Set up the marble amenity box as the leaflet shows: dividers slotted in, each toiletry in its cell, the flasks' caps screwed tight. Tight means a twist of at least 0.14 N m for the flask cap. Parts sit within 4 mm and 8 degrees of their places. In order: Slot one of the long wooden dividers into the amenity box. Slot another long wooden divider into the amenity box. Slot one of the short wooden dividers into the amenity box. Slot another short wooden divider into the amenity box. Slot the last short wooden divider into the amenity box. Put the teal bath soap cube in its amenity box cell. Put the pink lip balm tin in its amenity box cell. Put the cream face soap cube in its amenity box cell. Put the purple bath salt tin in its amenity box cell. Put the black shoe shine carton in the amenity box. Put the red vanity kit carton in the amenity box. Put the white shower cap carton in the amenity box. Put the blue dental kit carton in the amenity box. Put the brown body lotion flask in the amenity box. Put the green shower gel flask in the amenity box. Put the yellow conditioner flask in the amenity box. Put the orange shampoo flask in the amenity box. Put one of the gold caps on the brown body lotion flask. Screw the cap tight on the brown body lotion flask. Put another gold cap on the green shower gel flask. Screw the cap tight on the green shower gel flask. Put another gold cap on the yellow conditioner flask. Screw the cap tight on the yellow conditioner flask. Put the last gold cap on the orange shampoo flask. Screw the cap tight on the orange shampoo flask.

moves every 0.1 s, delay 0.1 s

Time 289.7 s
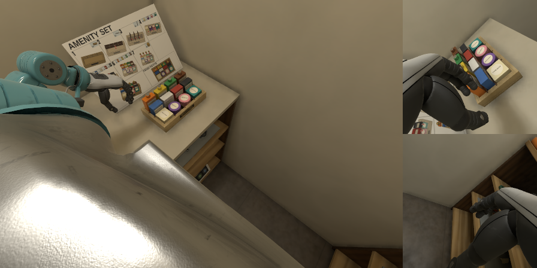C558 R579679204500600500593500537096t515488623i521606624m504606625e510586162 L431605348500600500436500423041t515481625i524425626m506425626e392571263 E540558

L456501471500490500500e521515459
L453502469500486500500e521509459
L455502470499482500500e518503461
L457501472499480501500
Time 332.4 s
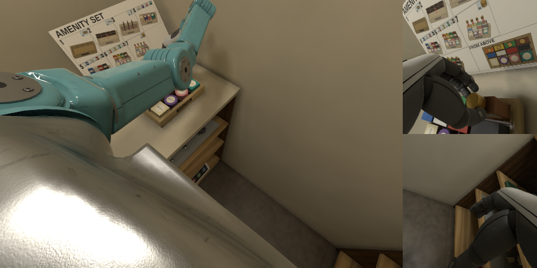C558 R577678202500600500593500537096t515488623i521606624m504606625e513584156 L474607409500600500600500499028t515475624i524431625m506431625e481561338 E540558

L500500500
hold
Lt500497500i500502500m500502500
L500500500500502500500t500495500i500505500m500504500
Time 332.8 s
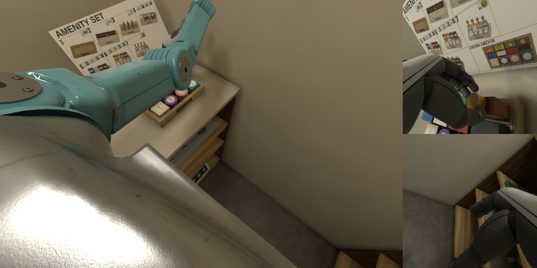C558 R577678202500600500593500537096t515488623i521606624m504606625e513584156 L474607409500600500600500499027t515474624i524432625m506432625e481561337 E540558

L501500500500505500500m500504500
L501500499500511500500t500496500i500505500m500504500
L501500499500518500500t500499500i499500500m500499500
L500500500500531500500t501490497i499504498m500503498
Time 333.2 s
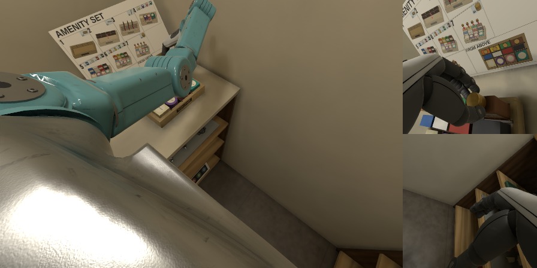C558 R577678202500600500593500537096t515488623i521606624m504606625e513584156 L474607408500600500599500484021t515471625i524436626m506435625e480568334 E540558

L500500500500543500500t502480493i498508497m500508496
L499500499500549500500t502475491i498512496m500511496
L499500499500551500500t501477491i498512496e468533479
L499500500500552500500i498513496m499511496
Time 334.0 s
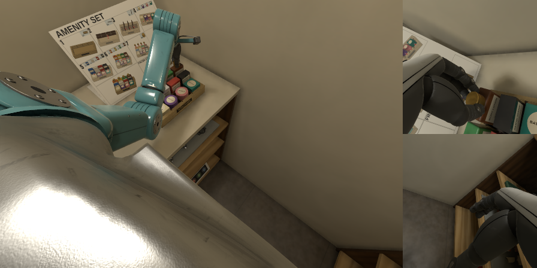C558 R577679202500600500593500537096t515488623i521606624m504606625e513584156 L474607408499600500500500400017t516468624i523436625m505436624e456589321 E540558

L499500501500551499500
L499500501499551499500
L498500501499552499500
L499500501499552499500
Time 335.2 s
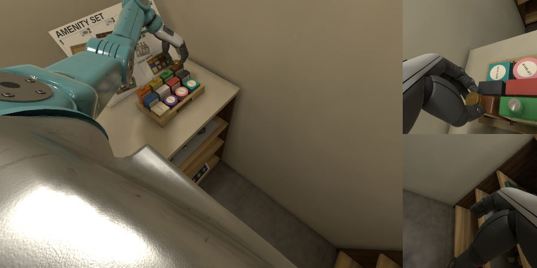C558 R577679202500600500593500537096t515488623i521606624m504606625e513584156 L473607409500600500400500500017t515468623i523436625m505436624e446560343 E540558

hold
L500499500500498500500t500480493i499511497m500510496
L500499500500493500500t500491498i500505499m500504499
L500500500500479500500t500501500i499500500m500499500
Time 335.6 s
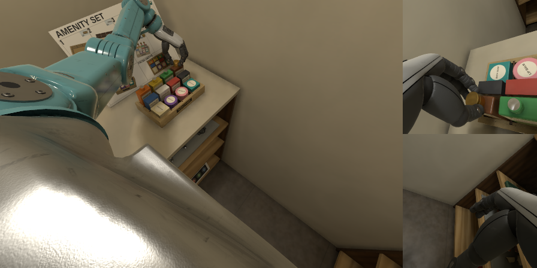C558 R577679202500600500593500537096t515488623i521606624m504606625e513584156 L473607409500600500400500496018t515469624i524436625m505436625e446562342 E540558

L500500500500466501500i499499500e490542474
L500500499500457500500t501501500i500498500m500499500
L500500500501451500500t501501500i500497500m500498500
L501500500501447500500
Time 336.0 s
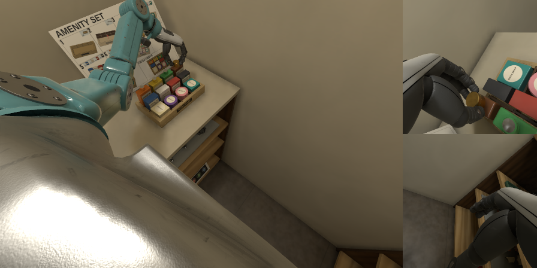C558 R577678202500600500593500537096t515488623i521606624m504606625e513584156 L473607409499600500418499442023t515471624i524433625m506434625e442579330 E540558

L501500500500446500500e515528475
L501500500500446500500m500501500
L501499501500446500500i500501500m500501500
L501500500501447500500
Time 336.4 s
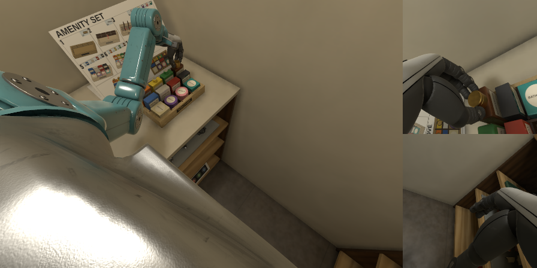C558 R577678202500600500593500537096t515488623i521606624m504606625e513584156 L473607409500600499482499402024t515472624i523433625m506433625e450588322 E540558

L502500500501447500500
L502499500500446501500t500500499
L502499501499446501500
L502499501500446501500
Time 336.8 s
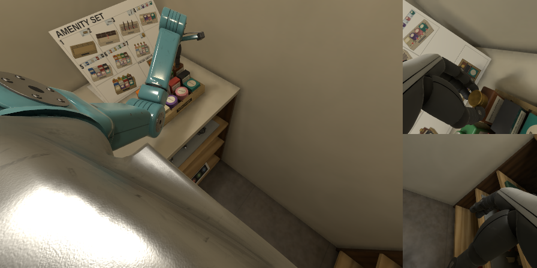C558 R577678202500600500593500537096t515488623i521606624m504606625e513584156 L473607409501600500556499417024t515472623i523433625m506433625e466586323 E540558

L502500500500446501500
L502499500500450501500
L501499500499455501500
L501499500499460501500
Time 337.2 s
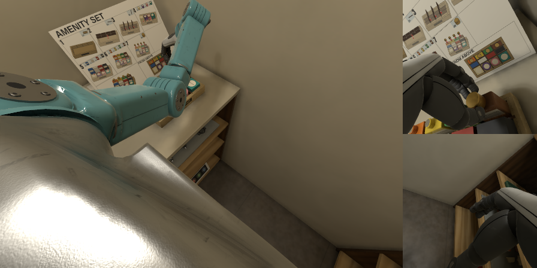C558 R577678202500600500593500537096t515488623i521606624m504606625e513584156 L473607409500600500597500475024t515472623i523433625m506433625e479571332 E540558

L501499500500473501500
hold
L500499500500498500500
hold
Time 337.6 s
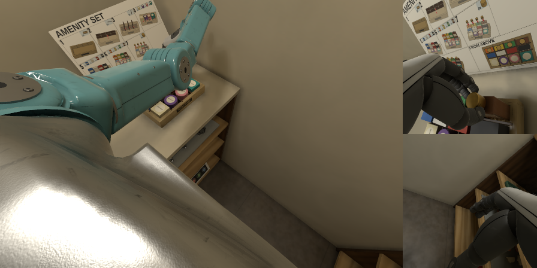C558 R577678202500600500593500537096t515488623i521606624m504606625e513584156 L474607409499600500600501499024t515472623i523433625m506433625e481561338 E540558

L500500500
L500500500500501500500t500499501i500504500m501503500
L500500499500503500500m501504500
L500501499500506500500t500498501i500504500m501504500
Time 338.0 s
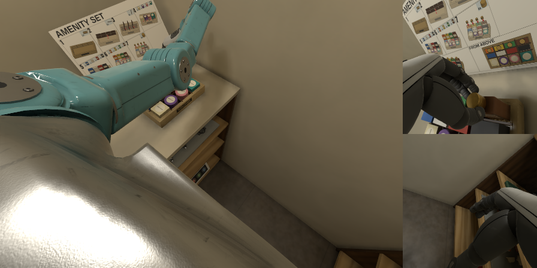C558 R577678202500600500593500537096t515488623i521606624m504606625e513584156 L474607409499600500600501497022t515473624i523436625m506435625e481562337 E540558

L500501500500512500500t501498500i500501500m500501500
L500501500500521500500t501488497i499505498m500504498
L500501500500536500500t502479493i499509497m499508496
L499501499500548500500t502476491i499511496m499510495
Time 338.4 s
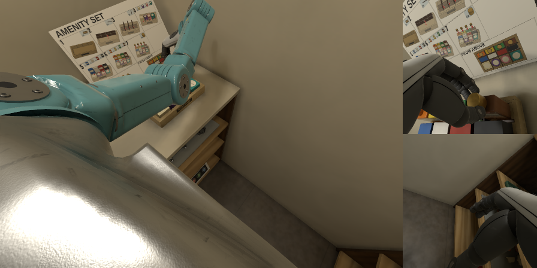C558 R577678202500600500593500537096t515488623i521606624m504606625e513584156 L474607409500600500594500466018t516470624i523437625m506437624e478574331 E540558

L499501499500554500500t501476491i498513496m499511496
L499500500500556500500t501477492i498513496e462531480
L499500500500556500500
L499500500500550500500
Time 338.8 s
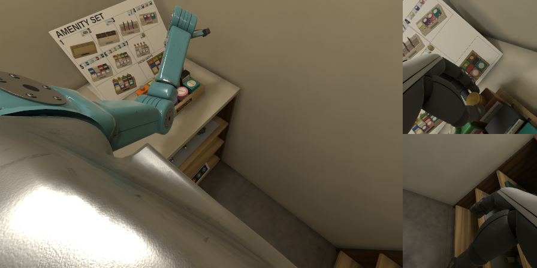C558 R577679202500600500593500537096t515488623i521606624m504606625e513584156 L474608408499600500542500409017t516470624i524437625m505438625e464588322 E540558

L499500500500529500500
L499500501500510499500
hold
hold
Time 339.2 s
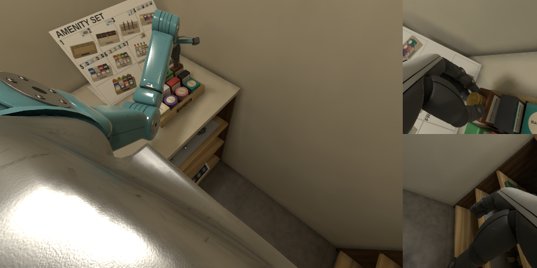C558 R577679202500600500593500537096t515488623i521606624m504606625e513584156 L473608408499600500517501402017t516470624i524437625m505438625e459589321 E540558

hold
hold
L499500500499510500500
L499500500499519500500t500477492
L499500500500524500500
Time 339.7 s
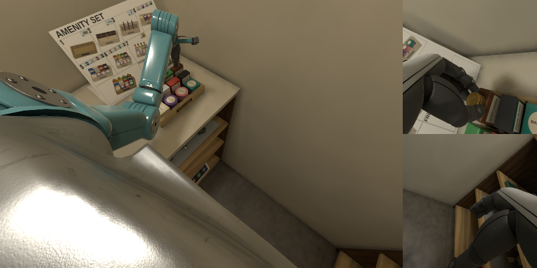C558 R577679202500600500593500537096t515488623i521606624m504606625e513584156 L473608408500600500509500400017t516470624i524437625m505438625e456589321 E540558

L500500500500524500500
L500500500500524500500
L499500500500524500500
L499500500500525500500
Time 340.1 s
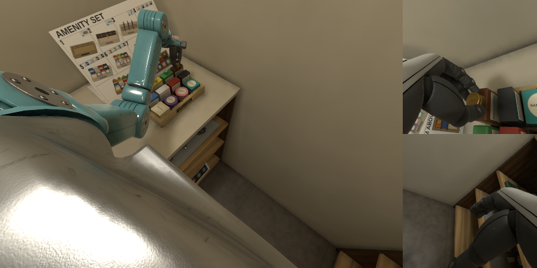C558 R577679202500600500593500537096t515488623i521606624m504606625e513584156 L473608408499600500474500403017t517469624i524437625m505438625e449588322 E540558

L499500500500525499500t497477491
L499499500499524499500
L499499500499523500500
L500499500500518500500
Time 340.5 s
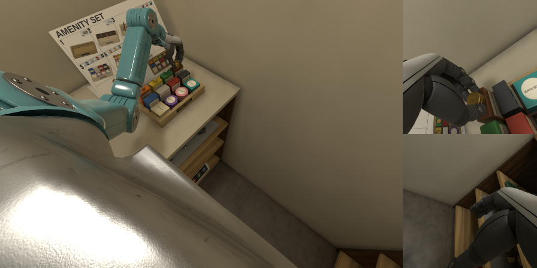C558 R577679202500600500593500537096t515488623i521606624m504606625e513584156 L473608408500600500443500418016t519469624i524437625m505439624e444584325 E540558

L500500500500497500500t494477491m501508496
hold
hold
Lt493477491
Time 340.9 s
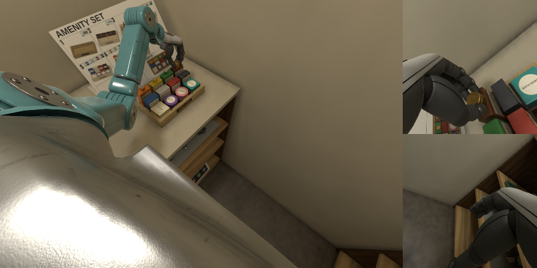C558 R577679202500600500593500537096t515488623i521606624m504606625e513584156 L473608408499600500442500418017t519469624i524437625m506438624e444585325 E540558

hold
hold
L500500500500503500500
L500500500500505500500
L500499500500505500500
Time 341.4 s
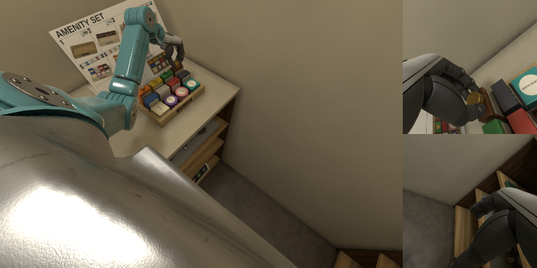C558 R577679202500600500593500537096t515488623i521606624m504606625e513584156 L473608408500600500441500419017t518469624i524437625m506438624e444584325 E540558

Lt492477491m500509497
L500499500499501500500
hold
hold
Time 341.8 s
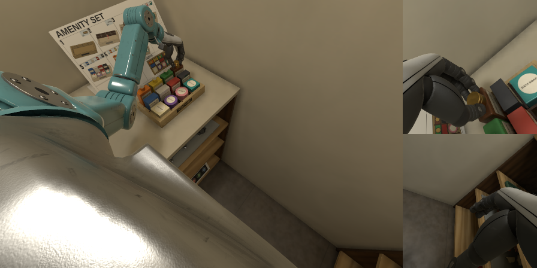C558 R577679202500600500593500537096t515488623i521606624m504606625e513584156 L473608408500600500439500421017t518469624i524437625m506438625e444584326 E540558

Lt495487496i499507498m500505498
Lt500499500i500501500m500501500
L500498500t500501500i500499500m500499500
Lt499501500i500499500m500498500
L500496500t499501500i500498500m500497500
L500493500t499502500i500498500m500497500
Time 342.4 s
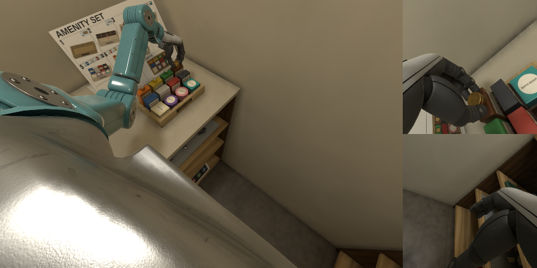C558 R577679202500600500593500537096t515488623i521606624m504606625e513584156 L473607408500600500438499421022t518472624i524434626m506436625e444584326 E540558

L500491500t498505500i500495500m500494500
L500493500
L500496500t498503500m501497500
hold
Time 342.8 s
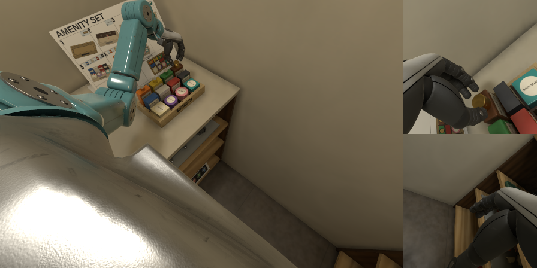C558 R577679202500600500593500537096t515488623i521606624m504606625e513584156 L473604408500600500438500421031t517476624i524430626m506430625e444583327 E540558

hold
Lt499500500
hold
R500498500 L500497499
R500491500e494493506 L500490499e491488500
R500482500e490486509 L500481500e485476500
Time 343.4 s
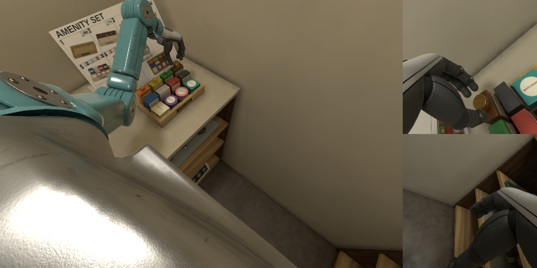C558 R577678202500600500593500537096t515488623i521606624m504606625e512583156 L473603408500600500438499421032t515477624i524429626m507430625e442581327 E540558

R500476501e490481509 L499476500e484470500
R500476500e492481507 L500477500e486471500
R500480500e493482507 L500480500e488472500
R500487500e495486508 L500488500e489477499
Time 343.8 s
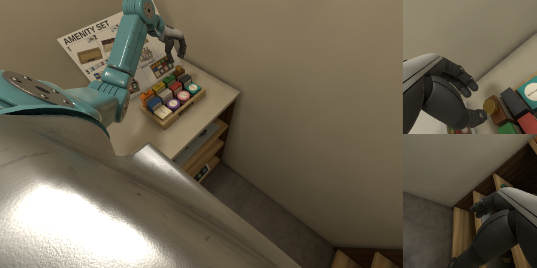C558 R579677203500600500593500537096t515488623i521606624m504606625e510584161 L475602410499600500438499421032t515477624i524429626m507430625e438578329 E540558

Re497494506 L500496500e491487499
hold
hold
hold
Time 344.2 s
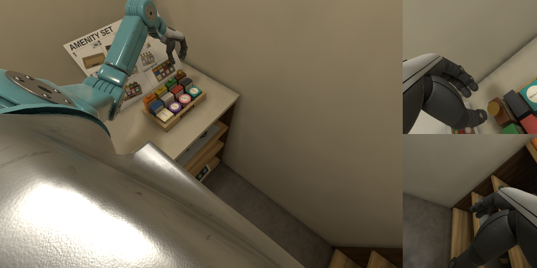C558 R579679204500600500593500537096t515488623i521606624m504606625e509586163 L475604410499600499438499421032t515477624i524429626m507430625e436578329 E540558

hold
L494499496t500501500i500499500m500498500
L487499491t500505500i500495500m500495500
L476502482500499500500
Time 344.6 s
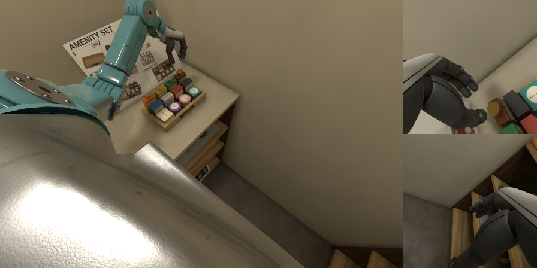C558 R579679204500600500593500537096t515488623i521606624m504606625e509586163 L473604409500600500438499421034t515477624i524429626m507429625e434579328 E540558

L466505475500498500500
L459508469500497500500
L455510467500495500500
L455511466499493500500
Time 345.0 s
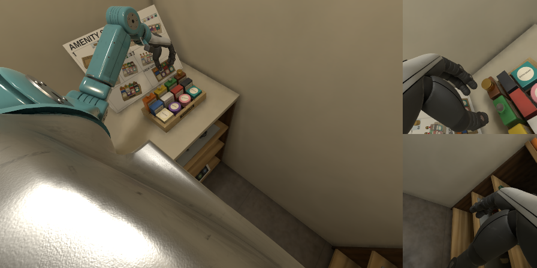C558 R579679204500600500593500537096t515488623i521606624m504606625e509586163 L459606399500600501441500419042t515481624i524424626m507425625e421584315 E540558

L455511466499492500500e480514459
L455510466499491500500e485513458
L454511465499491500500
L454511465499491500500
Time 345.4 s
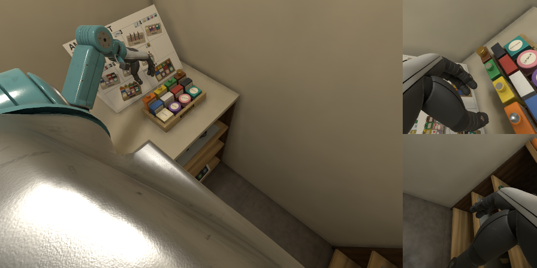C558 R579679204500600500593500537096t515488623i521606624m504606625e509586163 L440610384500600500451500413042t515482624i524424626m507425625e414589297 E540558

L454511466499491501500
L455511466500491501500
L455511466500491500500
L454511466500491500500
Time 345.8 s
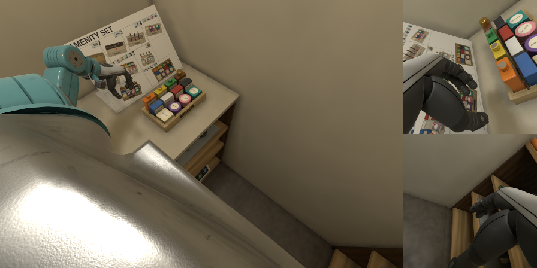C558 R579679204500600500593500537096t515488623i521606624m504606625e509586163 L421615370500600501463501407042t515482624i524424626m507425625e411591279 E540558

L454510466499492500500
L455510466499492500500e500499468
L455511466499491500500e502499471
L455511466500491501500
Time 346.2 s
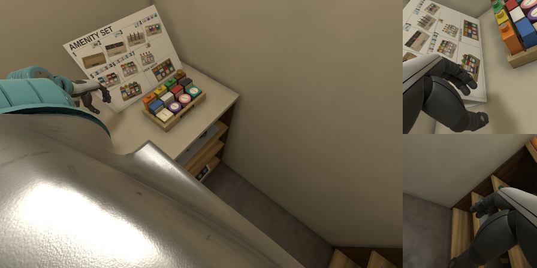C558 R579679204500600500593500537096t515488623i521606624m504606625e509586163 L403619355501600500474500403042t515482624i524424626m507425625e411591265 E540558

L454510466500491501500
L454510466500491500500
L455511466499491500500
L455511467500491500500
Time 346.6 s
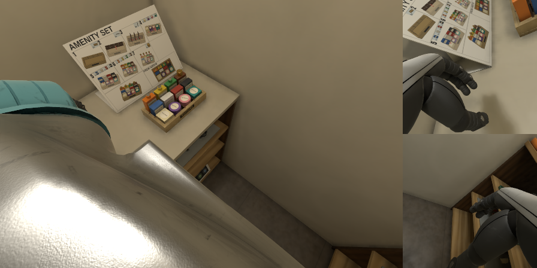C558 R579679204500600500593500537096t515488623i521606624m504606625e509586163 L383623341501600501487501401042t515482624i524424626m507425625e410588255 E540558

L455510467500491501500
L455510466500491501500e498494490
L455510466500492500500e496494493
L455510466500493500500e492492496
